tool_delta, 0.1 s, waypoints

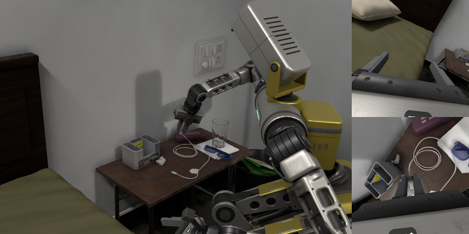R 48 759 1621, -29 92 25, 95 25 19, 16. L -27 689 841, -84 32 44, 45 -6 89, 110. Camera 894, 1 39 92, 100 -4 0

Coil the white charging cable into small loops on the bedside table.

R492522538503505432495 L500500500
